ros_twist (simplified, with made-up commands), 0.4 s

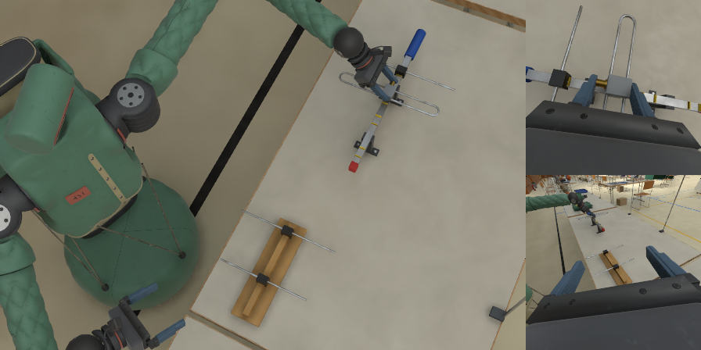R 628 -55 356, 10 96 -28, 98 -5 17, 110. L 510 854 133, 63 23 -74, 35 -94 0, 56. Camera 1120 -39 1872, -35 22 -91, 67 74 -8

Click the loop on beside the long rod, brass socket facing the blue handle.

right_twist: {linear: {x: 0.000, y: 0.000, z: 0.000}, angular: {x: 0.00, y: 0.00, z: 0.00}}
right_gripper: {position: 0.110}
left_twist: {linear: {x: 0.000, y: -0.003, z: -0.024}, angular: {x: 0.00, y: 0.00, z: 0.00}}
left_gripper: {position: 0.046}
